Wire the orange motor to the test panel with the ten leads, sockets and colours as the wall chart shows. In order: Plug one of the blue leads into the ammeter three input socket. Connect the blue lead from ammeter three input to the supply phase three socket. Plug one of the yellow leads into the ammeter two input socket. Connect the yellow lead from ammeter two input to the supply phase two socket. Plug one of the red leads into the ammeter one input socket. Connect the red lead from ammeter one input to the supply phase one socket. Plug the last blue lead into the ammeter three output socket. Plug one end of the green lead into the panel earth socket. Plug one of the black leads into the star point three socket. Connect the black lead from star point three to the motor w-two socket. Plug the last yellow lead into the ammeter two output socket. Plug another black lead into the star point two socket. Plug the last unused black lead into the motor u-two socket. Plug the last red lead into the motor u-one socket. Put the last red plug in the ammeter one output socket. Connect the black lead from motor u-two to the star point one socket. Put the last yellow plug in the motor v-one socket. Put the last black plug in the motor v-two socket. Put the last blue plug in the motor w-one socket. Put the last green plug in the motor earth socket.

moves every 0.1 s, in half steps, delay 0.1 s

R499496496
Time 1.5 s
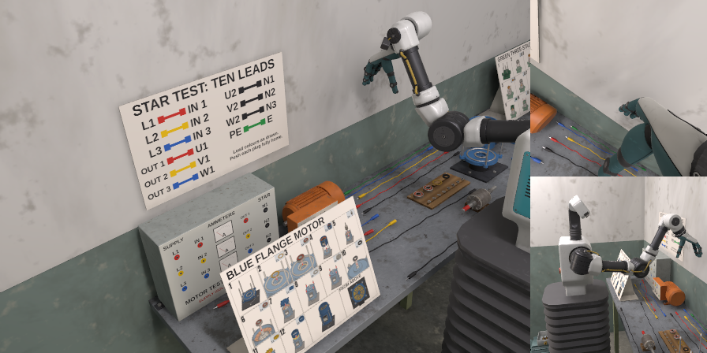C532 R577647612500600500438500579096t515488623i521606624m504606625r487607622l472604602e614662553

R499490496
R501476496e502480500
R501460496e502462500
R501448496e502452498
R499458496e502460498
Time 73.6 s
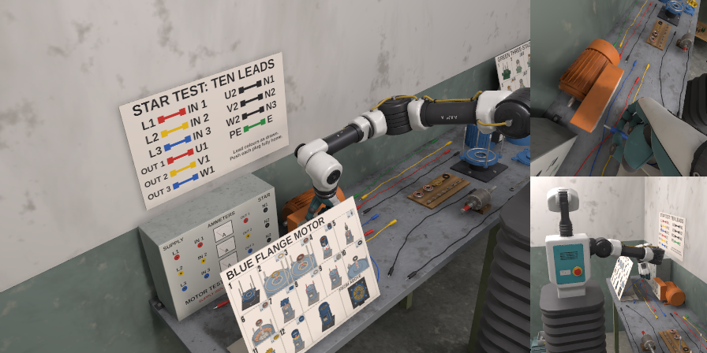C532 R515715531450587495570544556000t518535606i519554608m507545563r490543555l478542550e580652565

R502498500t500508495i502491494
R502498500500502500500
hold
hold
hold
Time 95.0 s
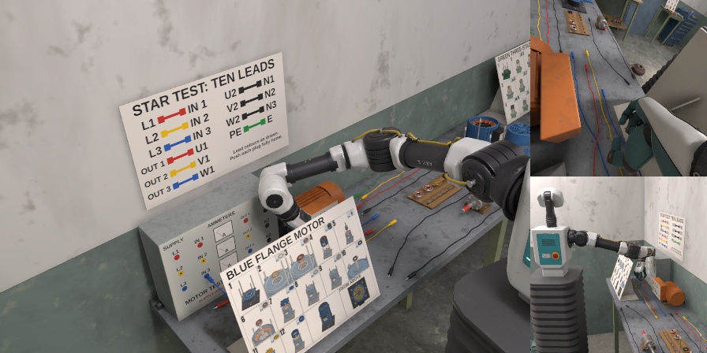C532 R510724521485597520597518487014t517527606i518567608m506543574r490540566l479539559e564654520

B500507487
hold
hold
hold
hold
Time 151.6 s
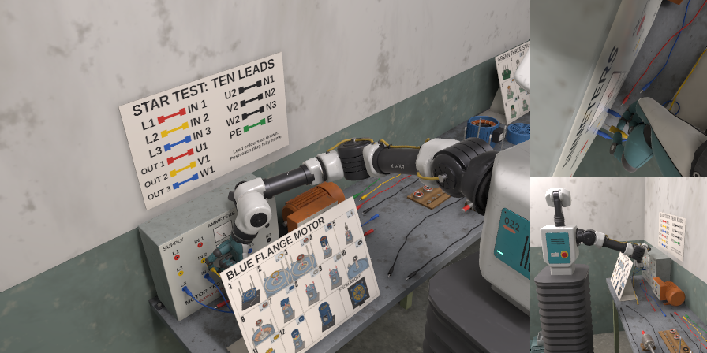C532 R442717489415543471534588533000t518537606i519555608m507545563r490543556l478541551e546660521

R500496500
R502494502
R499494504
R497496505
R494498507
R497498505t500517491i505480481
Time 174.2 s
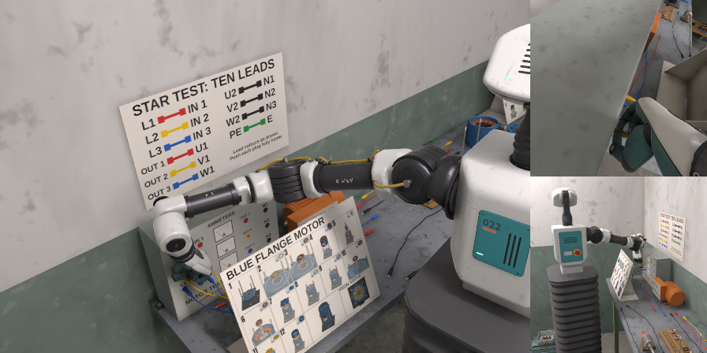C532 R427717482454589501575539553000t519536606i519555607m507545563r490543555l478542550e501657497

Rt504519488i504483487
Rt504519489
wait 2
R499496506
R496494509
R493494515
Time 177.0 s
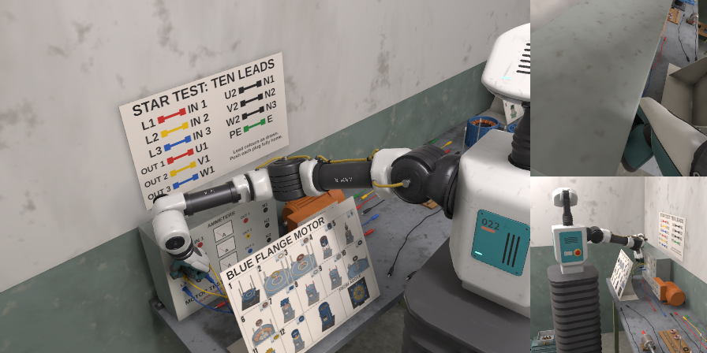C532 R425717485453588500573539556000t518537606i519556608m507546562r490543555l478542550e501656498

R504492499t500498500i501502500
R511486496t500495502i500504500
R520478490t499491500i499509499m500499503r500499502l500499501
R528472485t499494500i498508499m500498507r500498506l501498505
R527466479i498505499m500498508r500499504l500498504
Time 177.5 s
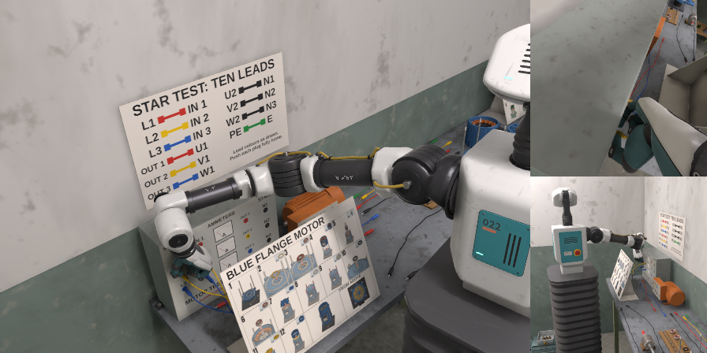C532 R427714483453588500573539557008t518531607i519563608m507545563r490542556l478542551e501653500

R525460468i499501500m500499507r500497504l501498506
R522464464m500500505r500499505l500500503
R517478467m500500504l500500503
R512490474l500500502
R508494483r500500502
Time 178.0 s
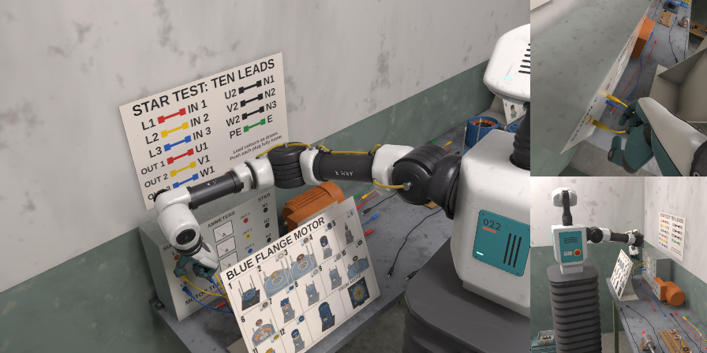C532 R432707476453588500573539557010t517529606i518565608m507543573r490540564l478540557e501648502

R506494491
Rl501500501
hold
hold
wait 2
B497501498
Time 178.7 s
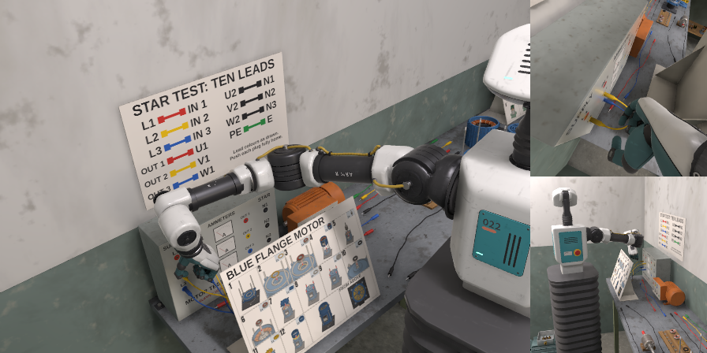C532 R433707474453588500573539556010t517529606i518565608m507543574r490540566l479539559e501650501

B488505493
B476510487
B464515480
B455520474
B448523470
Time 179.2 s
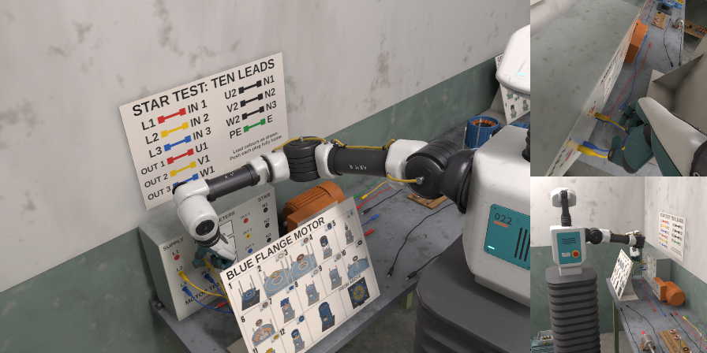C532 R446707486453588503576538553010t517529606i518565608m507543574r490540566l479539559e513648509

B443525467
B442526467
B446524469
B452521472
B460518476
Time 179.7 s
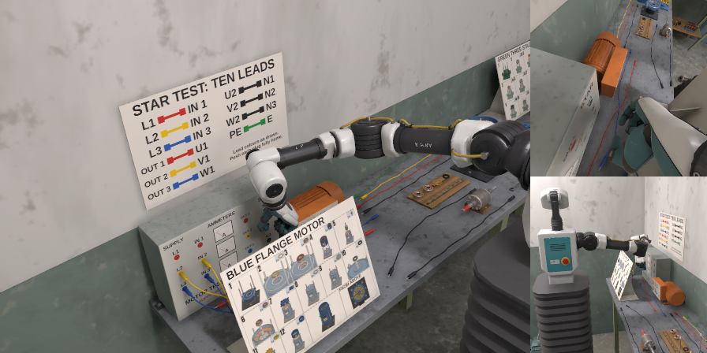C532 R487706516453588508581539544010t517529606i518565608m507543574r490540566l479540559e554650529

B471513482
B482508489
B492502495
B496497496
B492494493
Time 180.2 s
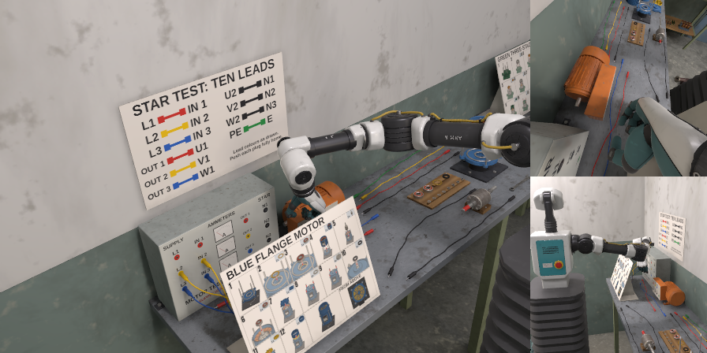C532 R503707526454588510583539540010t517529606i518565608m507543574r490540566l479540559e574651537

B486491488
B480487483
B475484479
B471482475
B468480472
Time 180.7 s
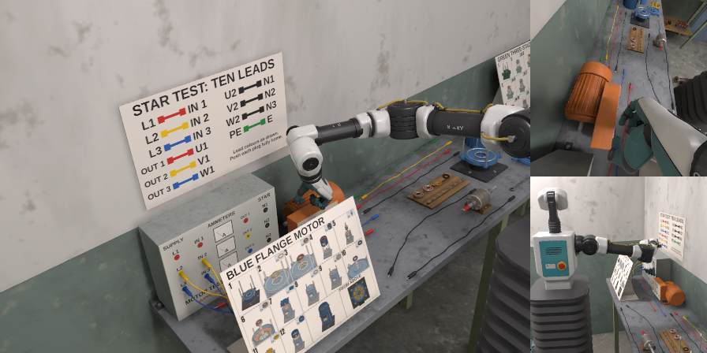C532 R512707545454588513585539535010t517529606i518565608m507543574r490540566l479540559e583649551

B466478470
B465477469
B464477468
B463477467
B464478468
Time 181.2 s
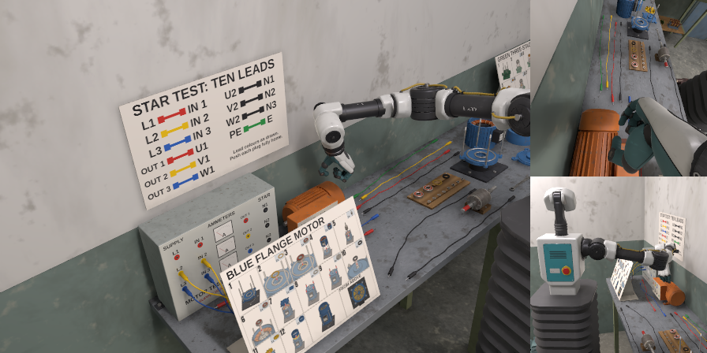C532 R535707581456588518589539525010t517529606i518565608m507543574r490540566l479540559e605650578

B466479470
B469481473
B473483476
B476485479
B481488484
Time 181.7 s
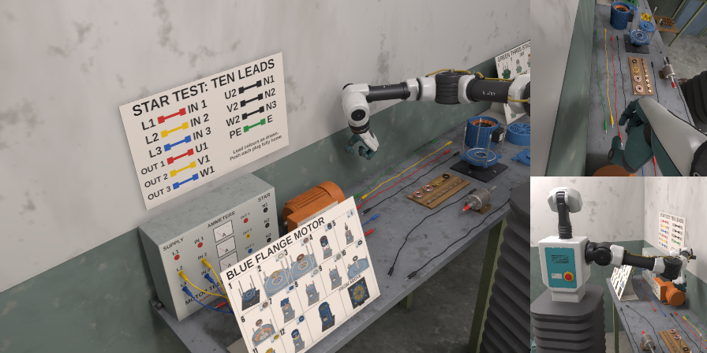C532 R559707611458588522591539515010t517529606i518565608m507543574r490540566l479540559e629649601

B487491489
B492495493
hold
hold
hold
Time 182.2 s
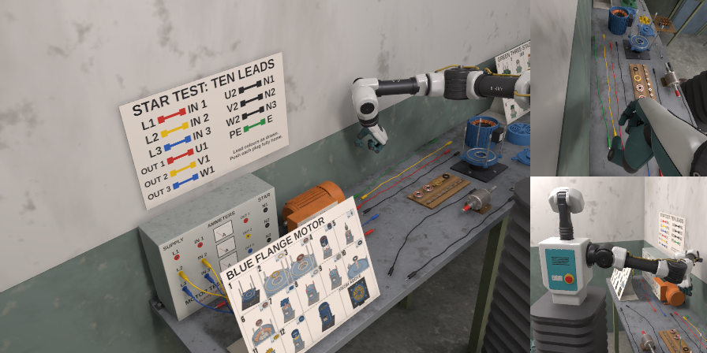C532 R567707619459588524591539513010t517529606i518565608m507543574r490540566l479540559e639650608

hold
hold
hold
hold
hold
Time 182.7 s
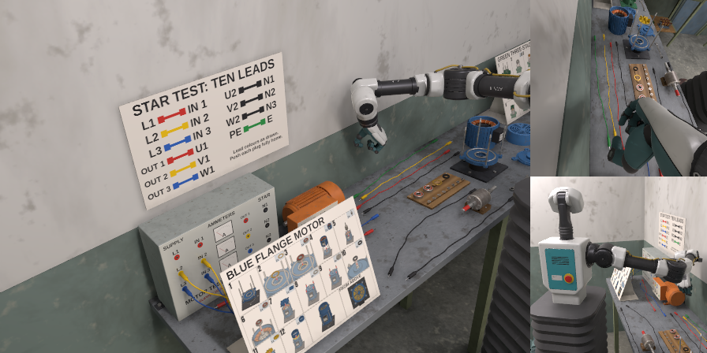C532 R566707619459588524591539513010t517529606i518565608m507543574r490540566l479540559e639650608

hold
R500502490498506502500
R500510482495512503500
R500518469491522504500
R500524459489530504500
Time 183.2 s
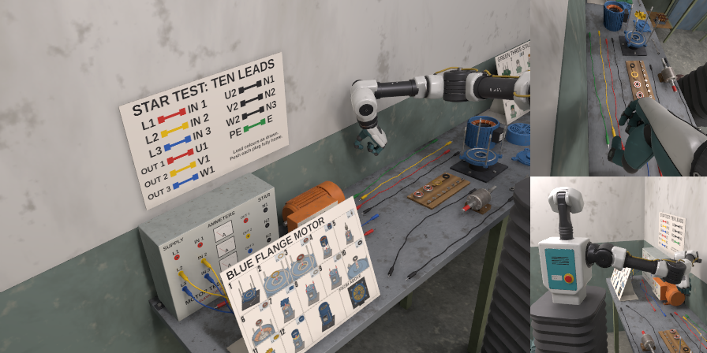C532 R566709616459588524591540507010t517529606i518565608m507543574r490540566l479540559e638651608

R497528453487534505500
R497530453487534503500
R496530452487534503500
R496530450485534501500
R496528450485534501500
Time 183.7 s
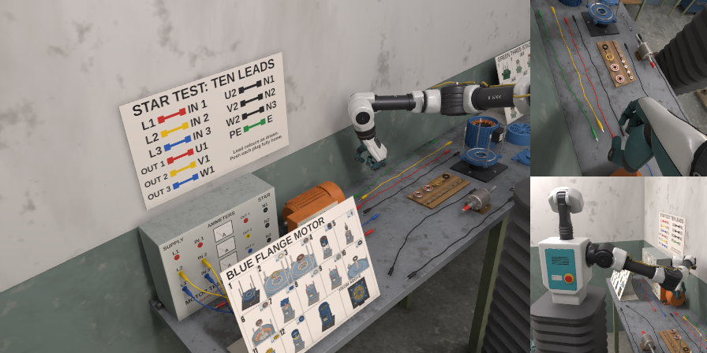C532 R565717605464590525587542474010t517529606i518565608m507543574r490540566l479540559e636661603

R496528450488534500500
R494528450488534500500
R494528450486534497500
R492528449487534495500
R492528449487534493500
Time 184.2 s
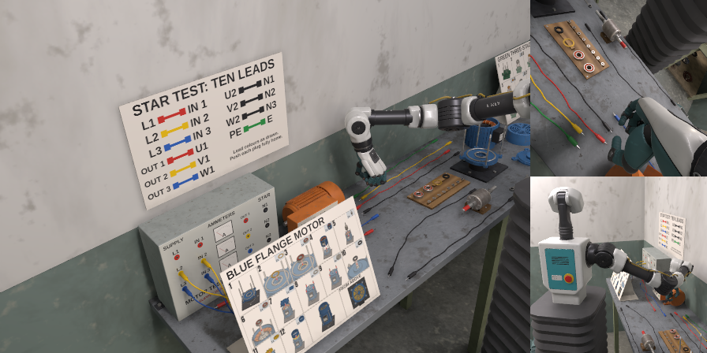C532 R564725592473593524575536444010t517529606i518565608m507543574r490540566l479540559e632670596

R492526449487534491500
R492526447488534489500
R492526447488532487500
R490524447488532487500
R489522445489530485500
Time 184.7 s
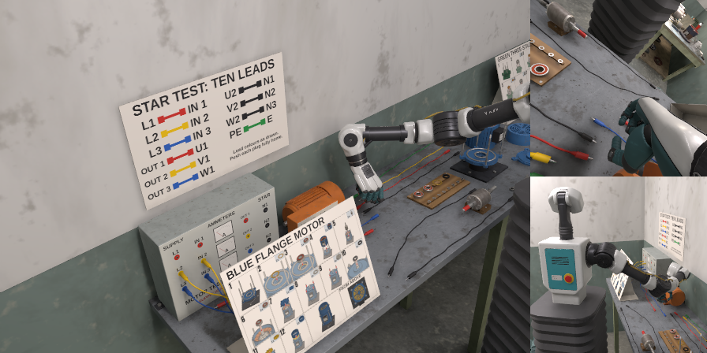C532 R562733579490598519556522420010t517529606i518565608m507543574r490540566l479540559e627678587

R491522445489530483500
R491522445490530482500
R490524447490528482500
R493528456491524484500
R495532464493518486500
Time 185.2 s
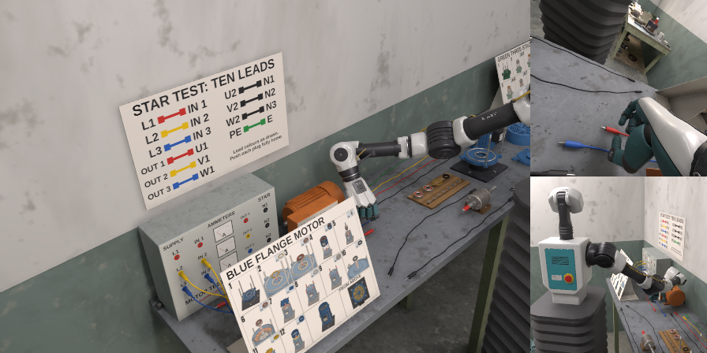C532 R560740565510599510535506407010t517529606i518565608m507543574r490540566l479540559e619681576

R499528477496510491500
R502520488
R505508497
hold
hold
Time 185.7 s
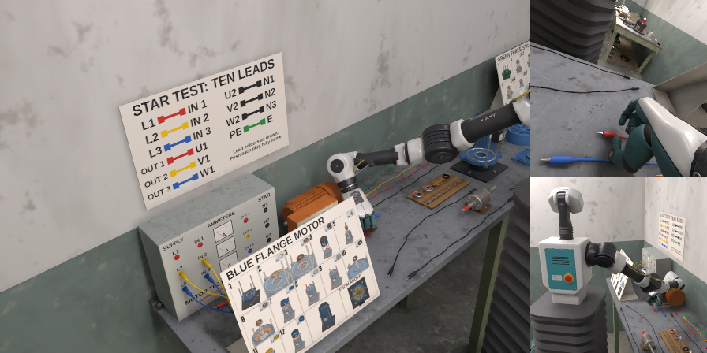C532 R559747561516599506529501404010t517529606i518565608m507543574r490540566l479540559e615681570

hold
hold
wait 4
R508514502500502502500
R514534503500504502500
R512538502
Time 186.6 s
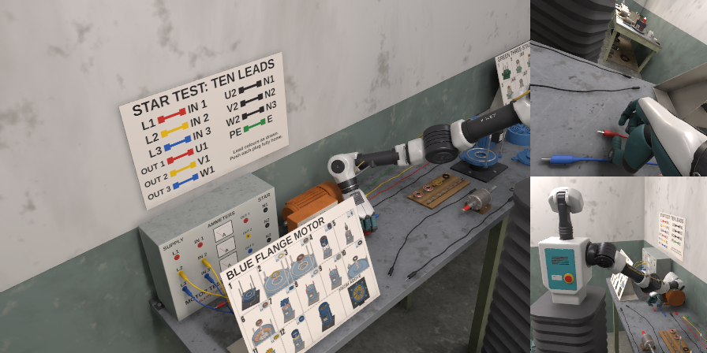C532 R560749561515599506529502404010t517529606i518565608m507543574r490540566l479540559e615681571

R506528499
R503516496
R503508496
hold
Ri499500500
